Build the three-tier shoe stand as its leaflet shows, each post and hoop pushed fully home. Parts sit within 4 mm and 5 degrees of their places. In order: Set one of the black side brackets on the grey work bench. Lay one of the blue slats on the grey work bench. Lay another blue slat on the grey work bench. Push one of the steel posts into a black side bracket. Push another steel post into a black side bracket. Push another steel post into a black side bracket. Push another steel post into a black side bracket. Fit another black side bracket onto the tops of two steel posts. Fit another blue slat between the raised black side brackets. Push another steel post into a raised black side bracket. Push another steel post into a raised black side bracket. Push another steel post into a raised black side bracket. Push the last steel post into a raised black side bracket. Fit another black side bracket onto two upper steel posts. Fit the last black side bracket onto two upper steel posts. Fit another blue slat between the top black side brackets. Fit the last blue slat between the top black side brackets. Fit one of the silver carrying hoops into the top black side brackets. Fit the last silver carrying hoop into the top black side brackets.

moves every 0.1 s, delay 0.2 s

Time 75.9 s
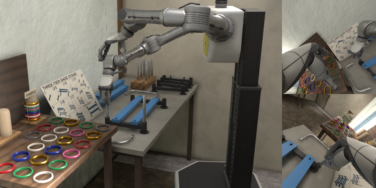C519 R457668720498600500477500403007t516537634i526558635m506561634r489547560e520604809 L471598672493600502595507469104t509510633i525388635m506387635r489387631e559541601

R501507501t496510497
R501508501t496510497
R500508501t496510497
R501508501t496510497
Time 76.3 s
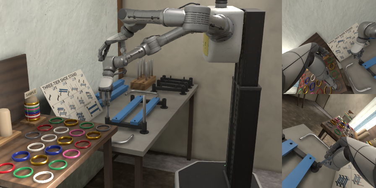C519 R457671720498600500477500403007t516537634i526558635m507561635r489547560e520605808 L471598672493600502595507469104t509510633i525388635m506387635r489387631e559541601

R501506501t496510497
R501503501t496510497
Rt496510497
Rt496512497i499498500m499492496
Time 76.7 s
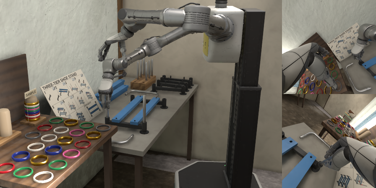C519 R456674720498600500477500403007t516536634i526558635m507561635r489547560e521606806 L471598672493600502595507469104t509510633i525388635m506387635r489387631e559541601

Rt496513495i499497499m499491495
Rt498507498i500499500m500495498
Rt500501500i500500499m501500500
Rt500499500i500501500m501501500
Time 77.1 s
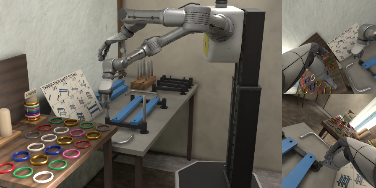C519 R456674720498600500477500403007t516536634i526558635m506561634r489547560e521606806 L471598672493600502595507469104t509510633i525388635m506387635r489387631e559541601

Ri500501500m500501500
Rt500499500i500502500m500501500
Rt500499500m500501500
Rt499496500i500505500m500505500
Rt499492499i500512500m500510500r500498505
Rt499494500i500512501r500497507
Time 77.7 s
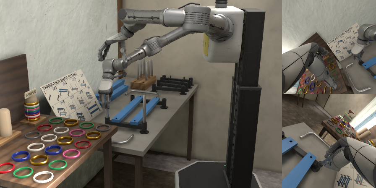C519 R456674720498600500477500403012t516534634i526560635m507564635r489547560e521606806 L471598672493600502595507469104t509510633i525388635m506387635r489387631e559541601

Rr500497507
Rt500500501r500499506
Rt500501500
hold
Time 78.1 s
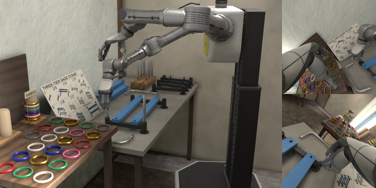C519 R456674720498600500477500403030t515527634i526573635m507573635r489543568e521606806 L471598672493600502595507469104t509510633i525388635m506387635r489387631e559541601

Rr500500501
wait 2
R501487501
R501474501
R501467501e492483507
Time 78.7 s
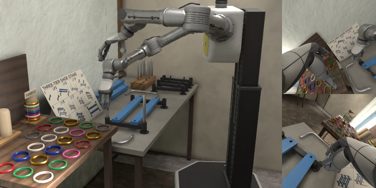C519 R456674720498600500477500403029t515528634i526573635m507573635r489544571e521606807 L471598672493600502595507469104t509510633i525388635m506387635r489387631e559541601

R502466501t500498500i500502500m500501501
R502465501
R501465501t500499500m500501500
R501466503
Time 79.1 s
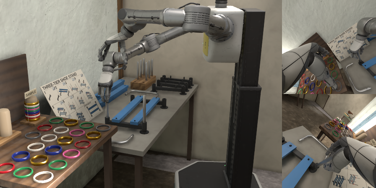C519 R456660720498600500477500403031t515527634i526574635m507574635r489544571e518599811 L471598672493600502595507469104t509510633i525388635m506387635r489387631e559541601

R503468508
R508478522
R512489536
R514497546500501499500
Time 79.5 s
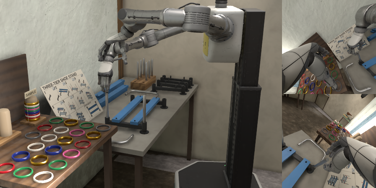C519 R457647722498600500477500403032t515527634i526575635m507575635r489544571e516594818 L471598672493600502595507469104t509510633i525388635m506387635r489387631e559541601

R515500551500502499500
R516502553500503499500e517501547
R516503553500505499500
R516503553500506499500
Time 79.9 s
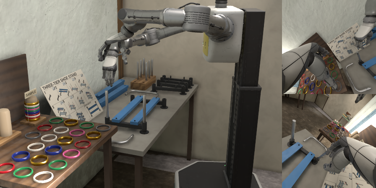C519 R462645741498600500475500403032t515527634i526575635m507575635r489544571e523595839 L471598673493600502595507469104t509510633i525388635m506387635r489387631e559541601

R516503554500506499500
R516504554500507499500
R516504553500508499500
R516504553500508499500
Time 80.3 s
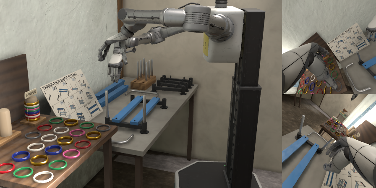C519 R469646764498600500466500406032t515527634i526575635m507575635r489544571e534596858 L471598672493600502595507469104t509510633i525388635m506387635r489387631e559541601

R516504553500509499500
R516503553500509499500
R516502552500509500500
R516502552500510500500
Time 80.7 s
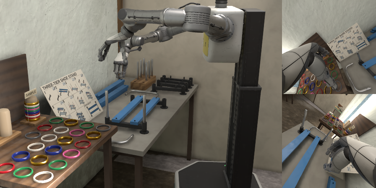C519 R475648786498600500454499411032t515527634i526575635m507575635r489544571e549594874 L471598672493600502595507469104t509510633i525388635m506387635r489387631e559541601

R516502552500510499500
R515501552500510499500e534482525
R515501552500510499500
R516501552501511500500
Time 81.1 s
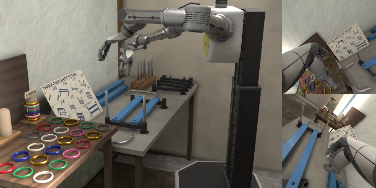C519 R481649809499600500442499419032t515527634i526575635m507575635r489544571e565588887 L471598673493600502595507469104t509510633i525388635m506387635r489387631e559541601

R516500552501511500500
R516499552500510500500
R516500552500510499500
R516499551500511499500
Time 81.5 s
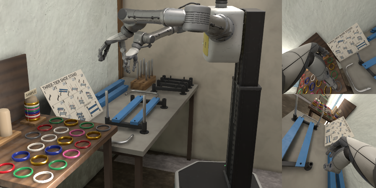C519 R488649831499600500430499429032t515527634i526575635m507575635r489544571e581579895 L471598673493600502595507469104t509510633i525388635m506387635r489387631e559541601

R516499552500511500500
R516498552500510500500
R516498551500510499500
R516497551500510500500
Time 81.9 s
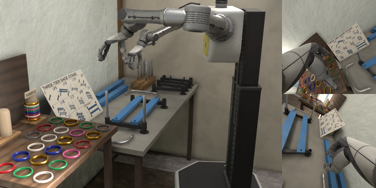C519 R494649854499600500419499441032t515527634i526575635m507575635r489544571e593568899 L471598673493600502595507469104t509510633i525388635m506387635r489387631e559541601

R516497551501509500500
R516498551501509499500
R516498552500509499500
R516498552500508500500
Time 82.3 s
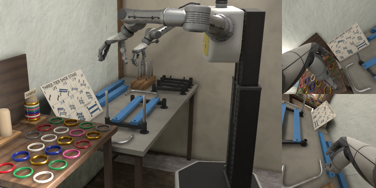C519 R500648876499600500412499453032t515527634i526575635m507575635r489544571e601558900 L471598673493600502595507469104t509510633i525388635m506387635r489387631e559541601

R516498551501507500500
R516499550501507499500
R515499548500507499500
R513500542500505500500
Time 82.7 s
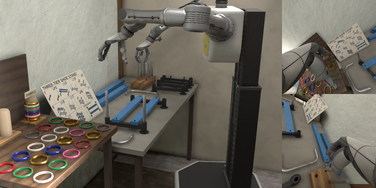C519 R507648898499600500407499464032t515527634i526575635m507575635r489544571e605552900 L471598673493600502595507469104t509510633i525388635m506387635r489387631e559541601

R511502535500504500500e499503500
R509504526e498505500
R506503517501502500500e499507501
R505503509
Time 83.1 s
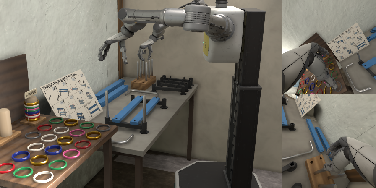C519 R512649916499600499404499471032t515527634i526575635m507575635r489544571e605554900 L471598673493600502595507469104t509510633i525388635m506387635r489387631e558541601

hold
R501499500
hold
hold
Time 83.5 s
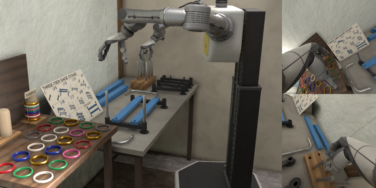C519 R513650919500600500404500472032t515527634i526575635m507575635r489544571e605555900 L471598673493600502595507469104t509510633i525388635m506387635r489387631e558541601

hold
hold
hold
R501499498
R501499497
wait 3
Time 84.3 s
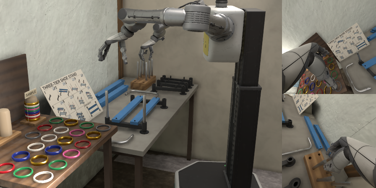C519 R513650919500600500404500472032t515527634i526575635m507575635r489544571e605555900 L471598673493600502595507469104t509510633i525388635m506387635r489387631e558541601

R501508500
R501519499
R501528499
R501531500
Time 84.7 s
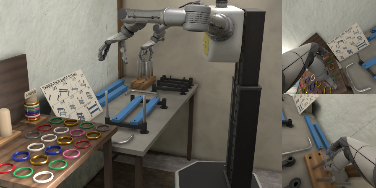C519 R513656919500600500404500472032t515527634i526575635m507575635r489544571e605558900 L471598673493600502595507469104t509510633i525388635m506387635r489387631e558541601

R501532500500500500500
R501532499
R501528499
R501524499
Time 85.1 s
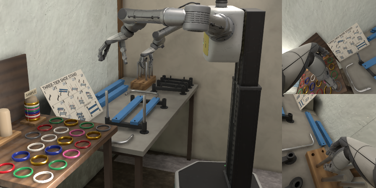C519 R513669919500600499404500472032t515527634i526575635m507575635r489544571e603570900 L471598673493600502595507469104t509510633i525388635m506387635r489387631e558541601

R501518499e494514498
R501513499
R500506499
R501502499
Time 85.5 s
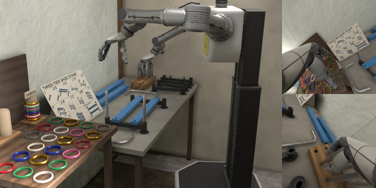C519 R513678919500600499404500472032t515527634i526575635m507575635r489544571e601577899 L471598673493600502595507469104t509510633i525388635m506387635r489387631e558541601

hold
Rt500502500i500498500m500499500
Rt501505500i500495500m500495500
Rt501505500i500495500
Rt501505500i500495500m500495500
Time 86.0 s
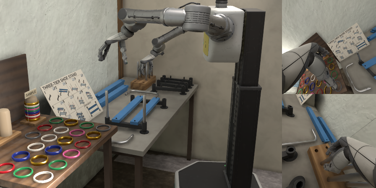C519 R513678919500600500404500472026t515530634i526572636m507572635r489544571e601577899 L471598673493600502595507469104t509510633i525388635m506387635r489387631e558541601

Rt501504500i500495500m500495500
Rt501504500i500495500m500495500
Rt501504500i500494500m500495500
Rt501504500i500494500m500495500
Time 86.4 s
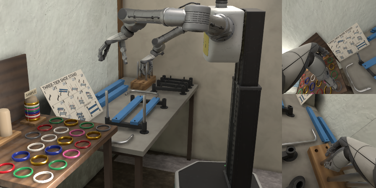C519 R513678919500600500404500472016t516534634i526566636m507566635r489544571e601577899 L471598673493600502595507469104t509510633i525388635m506387635r489387631e558541601

Rt500499500i500494500m500495500
Ri500494500m499500500
Ri500494500m500501500
Rt501509498i499498499m500498499
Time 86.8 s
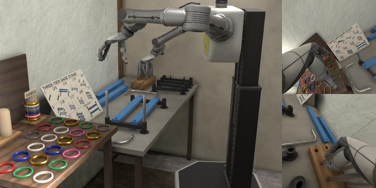C519 R512678919500600500404500472011t516534635i526559636m507562636r489544571e601577899 L471598673493600502595507469104t509510633i525388635m506387635r489387631e558541601

Rt501514496i498496497m500493497r500500497
Rt501509498i499499498m500495498
R501497499t500508498i499496498m500494498r500500497
R501490499t501510497m499493497r500500497
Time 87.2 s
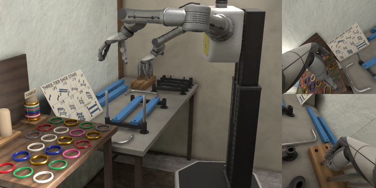C519 R513678919500600500404500472008t516537634i525558635m507563635r489544569e601577899 L471598673493600502595507469104t509510633i525388635m506387635r489387631e558541601

R501481500t501511497r500500497
R501476500t501511497r500500497
R501474499t500511497m500493497r500501497
R501476499t500511497r500501497
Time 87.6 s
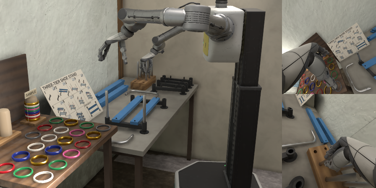C519 R513672919500600500404500472007t516537634i526557635m506562635r489544565e602572900 L471598673493600502595507469104t509510633i525388635m506387635r489387631e558541601

R500480499t500510497r500501497
R501488499t500511497r500501498
R501495499t500511497r500501498
Rt500511497r500501499
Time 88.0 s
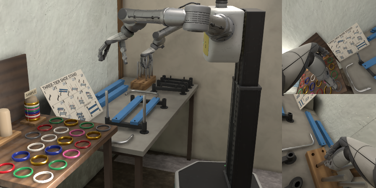C519 R513664918500600500404500472007t516537634i526557635m507562635r489545561e604566900 L471598673493600502595507469104t509510633i525388635m506387635r489387631e558541601

Rt500511497
R501497499t500511497r500501500
R501487497500497500500t499511497
R502475493500493500500t499511497
R504467482500489500500t499511496m500492496
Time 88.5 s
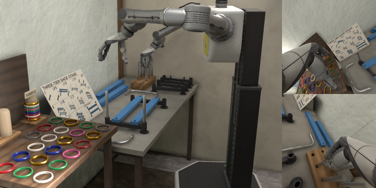C519 R513664918500600500404500471007t516537634i526557635m507563636r489546560e604565900 L471598673493600502595507469104t509510633i525388635m506387635r489387631e558541601

R505466470500485500500t499511496e503473499
R505472462500482500500t499513495m500491496
R506481458499481500500t500515495i499495498
R506490458499481500500t500516495m499490496
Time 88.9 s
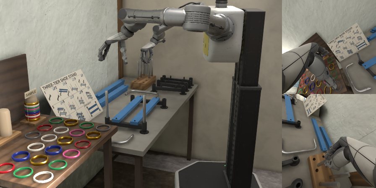C519 R514651910499600500411500454007t516537634i526557635m507562635r489547560e606554900 L471598673493600502595507469104t509510633i525388635m506387635r489387631e558541601

R506494459499481500500t499515495
R506497461499481500500t499515495m499490495
R506498462499481500500t499515495
R506500463499481500500t499515495
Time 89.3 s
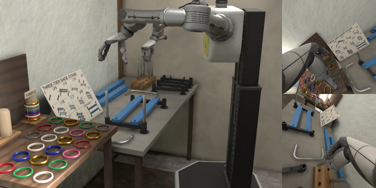C519 R516647892499600500427500432006t516538634i526557635m507562636r489547560e606552900 L471598673493600502595507469104t509510633i525388635m506387635r489387631e558541601

R505501464499481500500t499515495
R505502465500482500500t499515495
R505502465500482500500t499515495i499496499e490514501
R506502467499481500500t498510497i499499500m499492497e490512500
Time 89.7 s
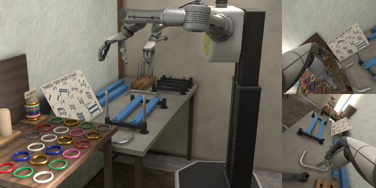C519 R518648877499600499449499414006t516538634i526557635m507562635r489547560e605556900 L471598673493600502595507469104t509510633i525388635m506387635r489387631e558541601

R506502467499481500500t498511496i499498499m499492496e488515500
R506502467500482500500t498510497i499498499e490519500
R506501467500482500500t498512496i499497499m500491496e489518500
R507502467500482500500t498511497i499498500m500492497
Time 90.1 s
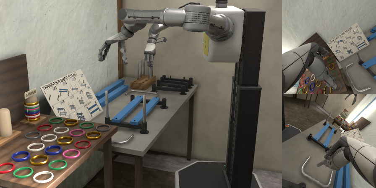C519 R520649863499600499475499403007t516537634i526558635m506562635r489547560e601562900 L471598673493600502595507469104t509510633i525388635m506387635r489387631e558541601

R507502467500482501500t498511497
R508503467499482501500t498511497i500498499
R509503467499481500500t498511497
R509503466500481500500t498511497m500492496
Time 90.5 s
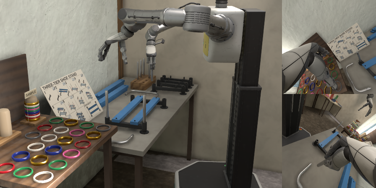C519 R523650849498600499501500400007t516537634i525558635m507562636r489547560e596569900 L471598673493600502595507469104t509510633i525388635m506387635r489387631e558541601

R510503466500482500500t497511496
R512503465500482500500t498512496
R513503464500482500500t498512496m499491496
R515505463500481500500t498513496i499497499
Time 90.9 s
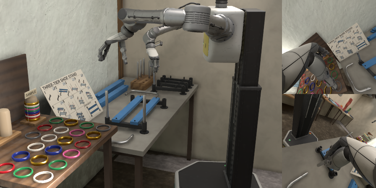C519 R527652834499600499529499404007t516537634i526558635m507562636r489547560e589578897 L471598673493600502595507469104t509510633i525388635m506387635r489387631e558541601

R517505462500481501500t498514495m499490495
R519507461500482501500t498515495
R521509461500484500500t498515495i499496499m500489495
R519512465500486500500t497515495
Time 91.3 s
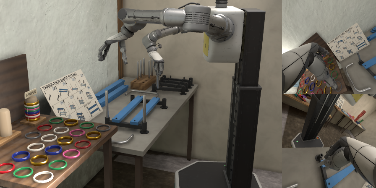C519 R533655818498600499554500416007t516538634i526558635m506562635r489547560e580588893 L471598673493600502595507469104t509510633i525388635m506387635r489387631e558541601

R516514472500488500500t497515495
R511514481499492500500t497515495
R506512489499495500500t497515495
R503508496t497515495
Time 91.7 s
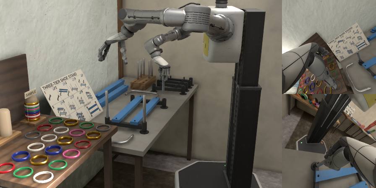C519 R541660805498600499570500429006t516538634i526557635m507562636r489547560e574598887 L471598673493600502595507469104t509510633i525388635m506387635r489387631e559541601

R502503499500499500500t496510497i499499499m499491496
Rt496510497
Rt496511497
Rt496511497
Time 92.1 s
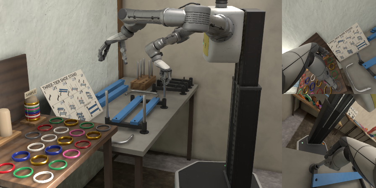C519 R542664803499600498573500431007t516537634i525558635m507562636r489547560e573600886 L471598673493600502595507469104t509510633i525388635m506387635r489387631e559541601

Rt496511497
Rt496511496i500497499
R501500500t496511496
R500501500t496511496
